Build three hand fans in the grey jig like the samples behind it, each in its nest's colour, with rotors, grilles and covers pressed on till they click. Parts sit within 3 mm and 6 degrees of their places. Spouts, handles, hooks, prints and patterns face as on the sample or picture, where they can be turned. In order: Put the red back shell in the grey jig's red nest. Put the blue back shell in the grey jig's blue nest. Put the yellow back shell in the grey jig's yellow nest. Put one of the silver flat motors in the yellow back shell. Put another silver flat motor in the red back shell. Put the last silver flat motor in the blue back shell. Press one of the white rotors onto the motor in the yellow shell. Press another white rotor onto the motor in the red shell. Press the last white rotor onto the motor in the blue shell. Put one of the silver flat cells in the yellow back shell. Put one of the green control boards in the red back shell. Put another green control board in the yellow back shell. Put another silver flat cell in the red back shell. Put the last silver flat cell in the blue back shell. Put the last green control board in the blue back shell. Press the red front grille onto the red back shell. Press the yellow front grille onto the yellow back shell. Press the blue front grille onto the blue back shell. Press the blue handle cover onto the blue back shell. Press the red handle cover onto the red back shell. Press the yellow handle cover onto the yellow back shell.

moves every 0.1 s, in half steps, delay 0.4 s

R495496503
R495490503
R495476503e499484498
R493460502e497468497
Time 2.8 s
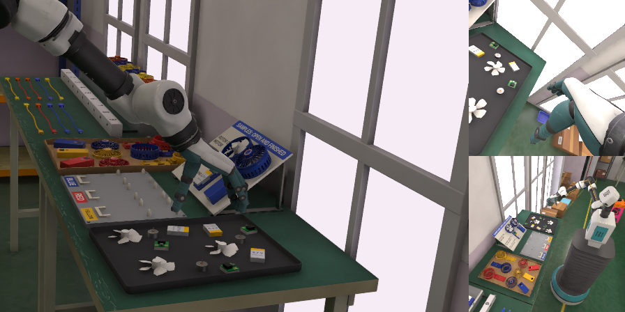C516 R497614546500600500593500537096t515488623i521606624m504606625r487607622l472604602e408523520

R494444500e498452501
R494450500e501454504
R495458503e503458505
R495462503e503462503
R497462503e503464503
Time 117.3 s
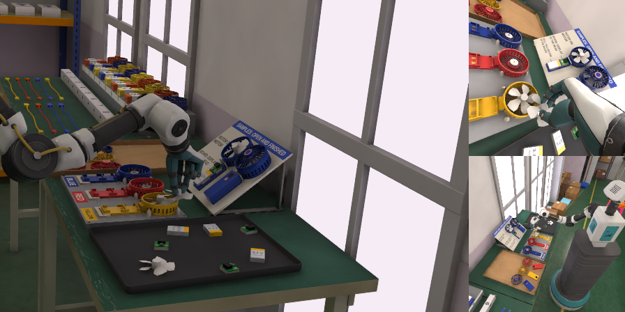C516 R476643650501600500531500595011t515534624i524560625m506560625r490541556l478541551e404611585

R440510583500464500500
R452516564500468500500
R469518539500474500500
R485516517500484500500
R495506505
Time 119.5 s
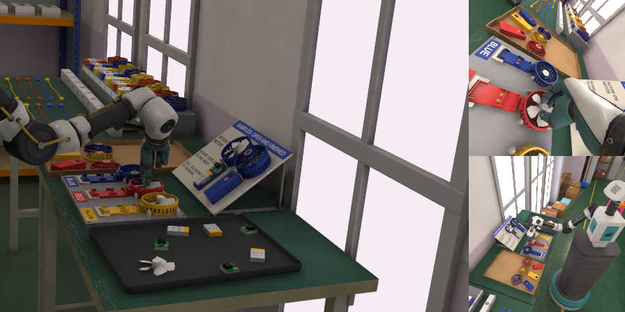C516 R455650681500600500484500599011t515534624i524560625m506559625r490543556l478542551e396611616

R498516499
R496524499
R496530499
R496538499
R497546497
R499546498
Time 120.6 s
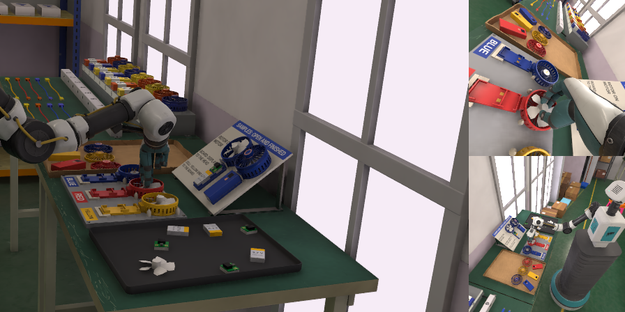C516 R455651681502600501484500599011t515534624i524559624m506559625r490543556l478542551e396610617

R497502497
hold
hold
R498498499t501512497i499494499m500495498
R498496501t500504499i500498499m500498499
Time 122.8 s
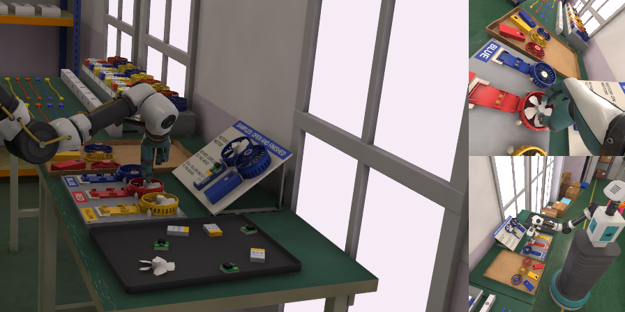C516 R455648681500600499484501599026t515526624i523567625m507568625r490541565l478540558e396611616

R503482459500548500500
R506490446500554500500
R509494434500556500500
R509498426500556500500
R511498422500556500500
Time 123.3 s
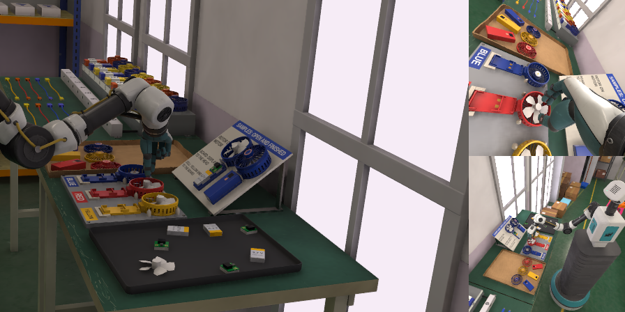C516 R456642678500600501502499600026t515526624i523567625m507568625r490540566l479540559e394613613

R511500420498556499500
R512502416498556499500
R513504414500556500500
R513504412500556500500
R514504410500558500500
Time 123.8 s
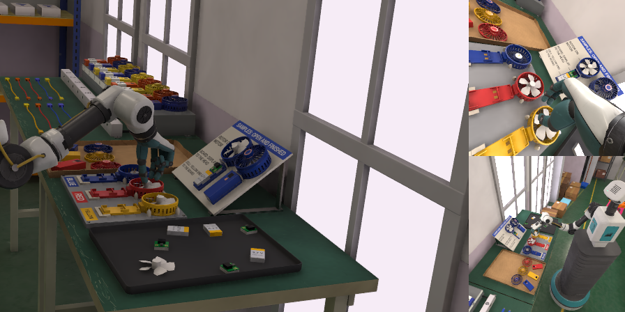C516 R459642660500600501550499587026t515526624i523567625m507568625r490540566l479540559e387620598

R514502410498556499500
R514504410498556499500
R513504412500556500500
R513504412500556500500
R514502410499556502500
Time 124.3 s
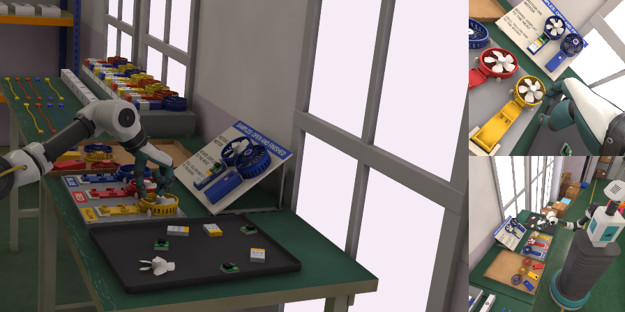C516 R463643637500600501586499551026t515526624i523567625m507568625r490540566l479540559e383622579

R514504410499558502500
R515504413498558499500
R514504417498556499500
R514504417500556500500
R513504421500556500500
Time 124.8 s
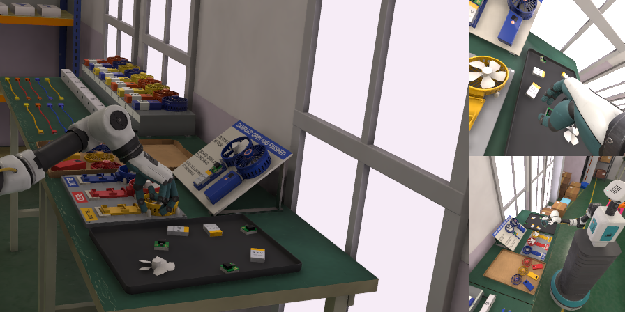C516 R467645613500600501600500504026t515526624i523567625m507568625r490540566l479540559e383618562

R512506425498556499500
R510506430498556499500
R508510438499556502500
R508512448499554502500
R506510462500546500500
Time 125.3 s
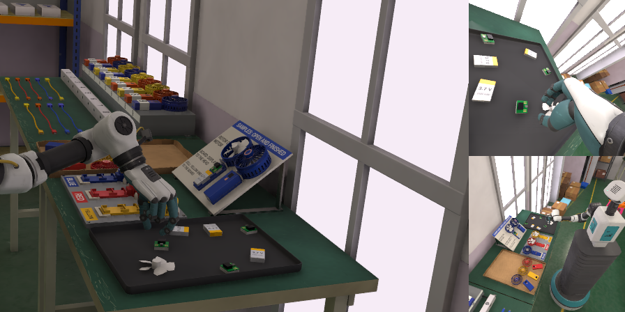C516 R471647591500600501589500455026t515526624i523567625m507568625r490540566l479540559e387610549

R503510480500536500500
R502506494498522499500
hold
R498498501
hold
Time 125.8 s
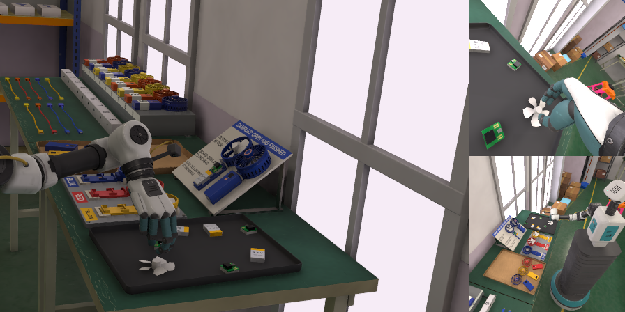C516 R473650577500600501560501420026t515526624i523567625m507568625r490540566l479540559e392607549

hold
hold
hold
hold
hold
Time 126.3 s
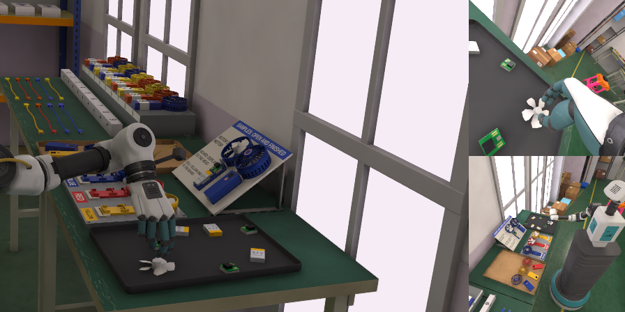C516 R473651576500600500554500416026t515526624i523567625m507568625r490540566l479540559e392609552

hold
R501498504
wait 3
R498510501
R499524504
R499532504500502500500
R499528504
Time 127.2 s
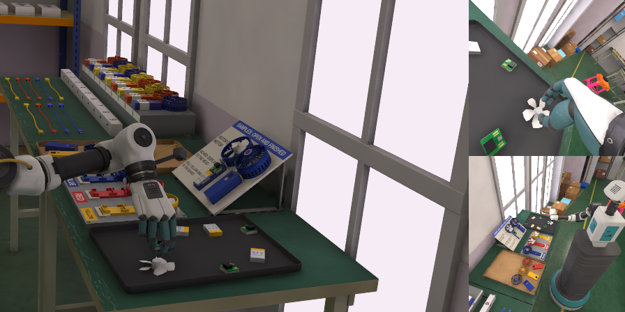C516 R474651577500600500554500416026t515526624i523567625m507568625r490540566l479540559e392609553

R499516502500500500500
hold
hold
hold
Rt500504500i500496500m500496500
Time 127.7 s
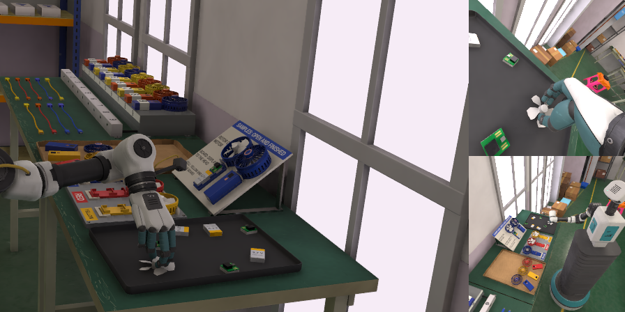C516 R473658577500600500554500416026t515526624i523567625m507568625r490540566l479540559e391612556

hold
Rt500504500i500496500m500496500
Rt500504500i500496500m500496500
Rt500504500i500496500m500496500
Rt500504500i500496500m500496500
Rt500499500i500496500m499500500
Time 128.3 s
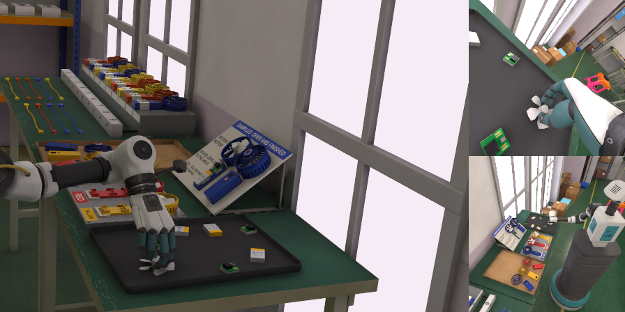C516 R474658577500600500554500416020t515529624i523564625m507564625r490540566l479540559e390612556

Rt500501500i501500500m500499500
Rt501508498i500498499m500497499r500500499
Rt502515495i499496498m500494497r500500497l500500497
R497488503500498500500t501513496m500495498
R497472503500492500500i499494498m499494497r500500497
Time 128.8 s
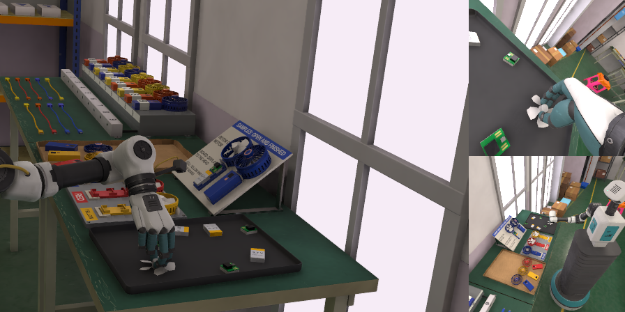C516 R474658577500600500554500416015t515531625i524559626m506561625r490540566l479540559e390612556

R496458514500480500500r500500497l501501498
R491456533500464500500l501501498
R486460554500452500500m500494498r500500497l500501498
R483468572500446500500
R479476587500444500500r500501497l500500498
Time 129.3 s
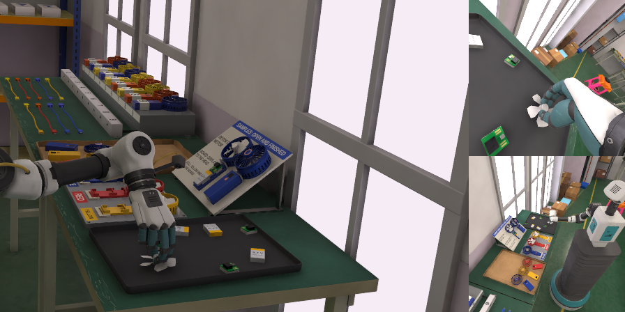C516 R473654578500600500557500418011t515534624i524559625m506561625r490540562l479540556e391611555

R478480598500442500500
R477484601500444500500
R476488605500444500500r499501498l500501498
R475490609500444500500
R474492611500444500500
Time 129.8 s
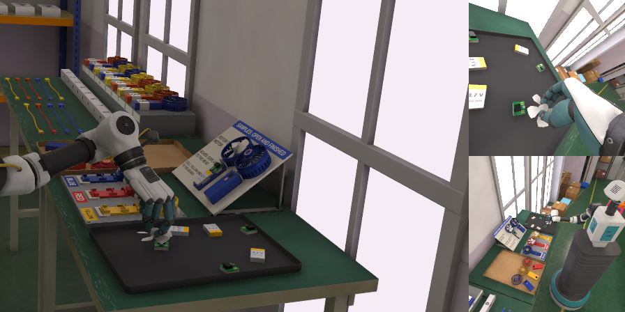C516 R469646594500600500587500451011t515534624i524559625m506560625r490540559l479541553e387613554

R471492614502444501500r500502499
R471492614502444501500
R473492617500442500500
R473494615501444498500t500511497m500493497
R471492616501444498500t500512496i498494498
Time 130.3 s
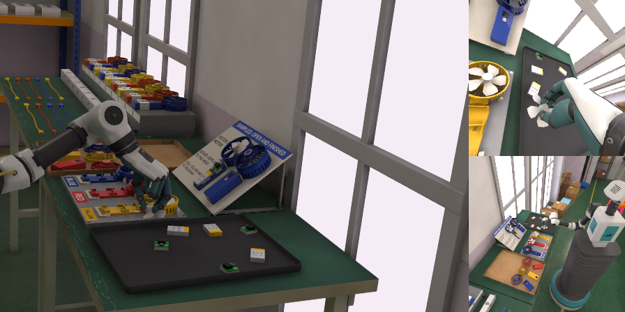C516 R463644622500600499600500499011t515534624i524559625m506560625r490541556l478542551e379622574

R471492614500444500500t500513496i498493498
R473492615502442501500t500514496m500492497
R474494613502442501500t501516495i499492498
R472494613500444500500
R472494611500444500500
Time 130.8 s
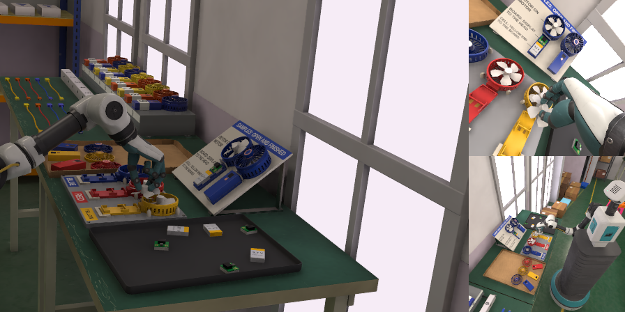C516 R456643652500600500588500548011t515534624i524559625m506560625r490543556l478542551e373625598

R473494607502444501500m499491496
R474496603502444501500
R474498597501444498500
R476502591501444498500
R478508581502446501500
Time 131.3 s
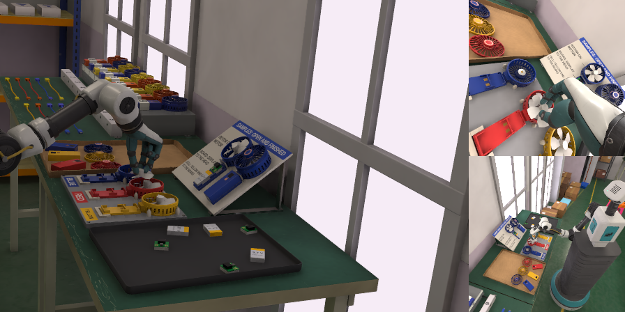C516 R449642681500600499553501585011t515534624i524558625m507560625r490543556l478542551e375619618

R482512568502448501500
R487516548502454501500
R491516525500466500500
R495512509500478500500
hold
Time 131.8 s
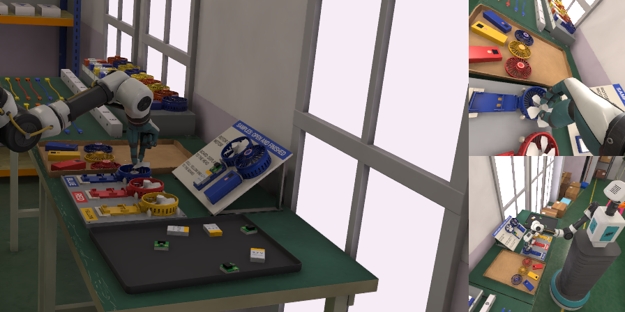C516 R444644705500600500506500600011t515534624i524558625m506560625r490543556l478542551e382609633

hold
hold
hold
hold
hold
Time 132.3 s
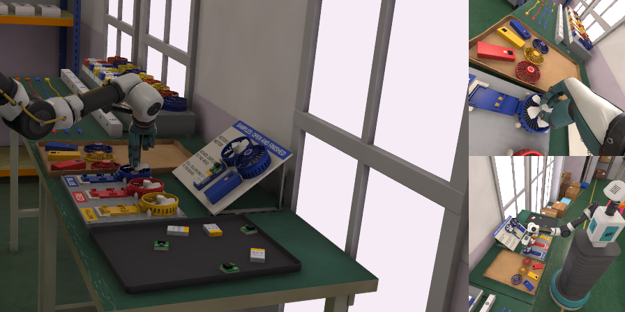C516 R443647710500600500483500599011t515534624i524558625m506560625r490543556l478542551e388602637

hold
hold
hold
R496496499
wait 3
R497500497501500498500
R497502495
R499506496
R501508498
R498510499
R498508501
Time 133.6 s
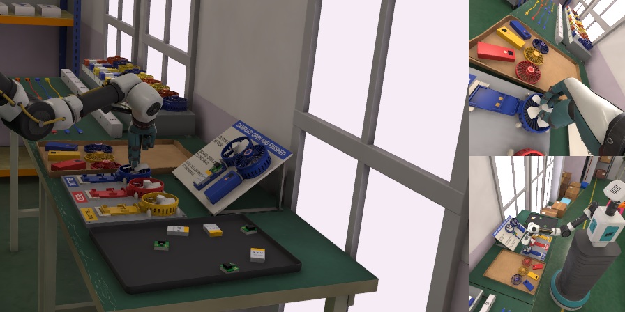C516 R442647710500600500484500599011t515534624i524558625m506560625r490543556l478542551e388603637

hold
R496500499
hold
hold
hold
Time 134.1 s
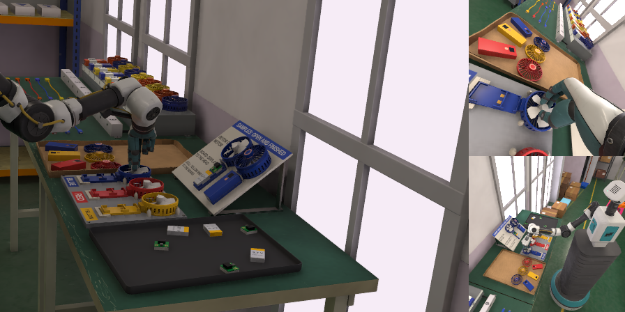C516 R443650709500600500484500599010t515534624i524558625m506560625r490543556l478542551e388603636

R498508499
R498518499
R496524499
R496532499500500500500
R497540497
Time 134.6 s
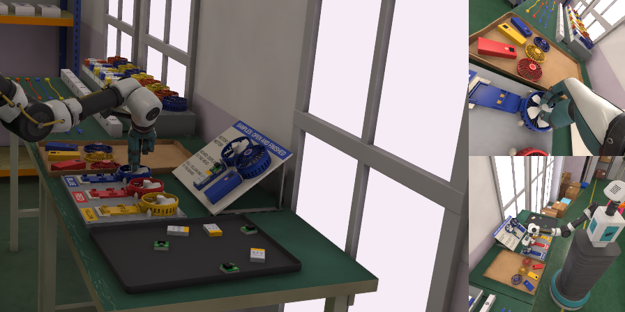C516 R443650709500600500484500599010t515534624i524558625m506560625r490543556l478542551e388603636

R497548497
hold
hold
R497536497
R497524495
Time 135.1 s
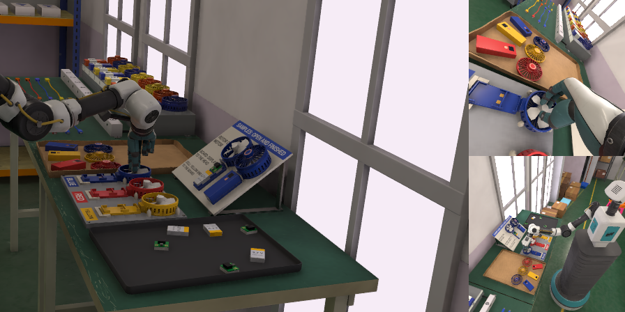C516 R443651710501600502484498599010t514533624i524557625m506558624r490543556l478542551e388603636

R497514495
R497506497
R497504497
hold
hold
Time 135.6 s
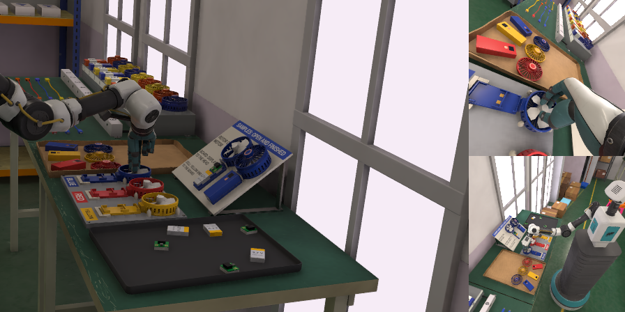C516 R443651710501600501484499599010t514532624i524557625m506558624r490543556l478542551e389602637

R496500499t501509498i499497499m500497499
R498496501t500499500i500499500m500499500
Rt500497500i500502500m500502500
Rt500496500i500504500m500504500
R496496499t500494500i500509500m500507500r500499502l500499501
R496494499i500509500m500506500r500497503l501497503
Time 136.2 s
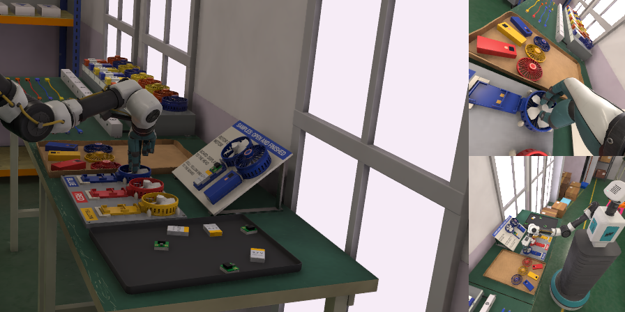C516 R443651709500600501484499599011t514533624i524557625m506559625r490543556l478542551e388603636

R496490501t501498500i500506500r500498506l501498505
R498486501i500502500r500499504l500499503
R498482501r500500503l500500502
R498480499r500500502l500500502
Rr500500502
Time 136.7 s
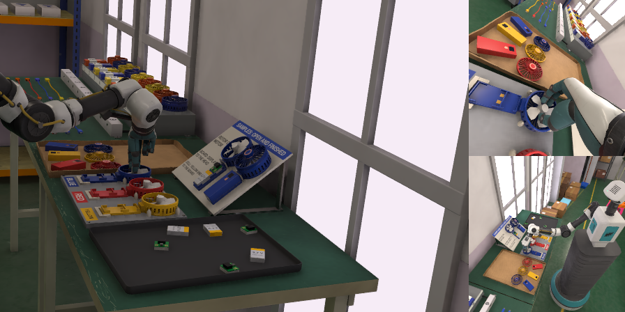C516 R443651709500600500484500599025t514526625i524565625m506565625r490542557l478540552e388603636

Rr500500502
R498496501m501500500r500500502l500500502
R498496501r500500502
Rr500500502
R496494499r500500502l501500501
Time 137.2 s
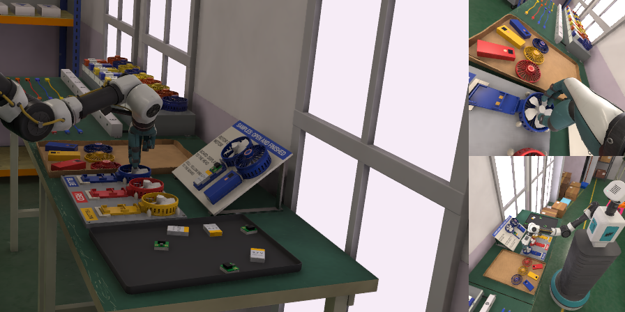C516 R443648710500600501484500599026t515526624i524567625m506567625r490541563l478539557e388603637

R496488499l501500501
R498486499
hold
hold
hold
hold
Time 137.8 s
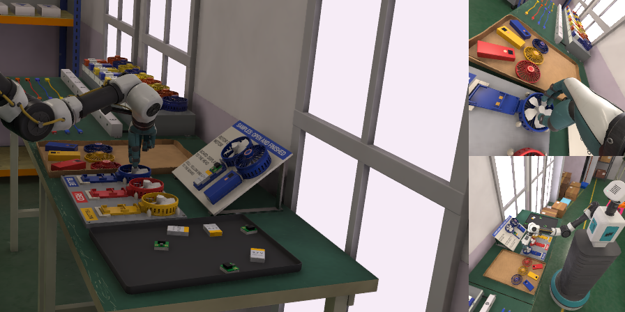C516 R443647710500600500484500599026t515526624i524567625m507567625r490540566l479539559e388603637

R496498501498500499500t500496501i499506502m499497498
Rt499485502i497518503m498484486
R496496501t500471501i496528501m499479470
R498496499t501469499i493531497m500481459
Rt501475496m501492465
Ri495511497m501497482
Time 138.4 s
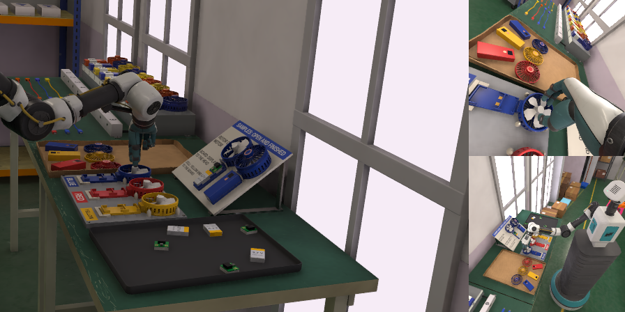C516 R443646710500600500484500599029t515524625i524571626m506565624r490541566l479539559e388603637

Rm501499494
Rm500500496
hold
hold
hold
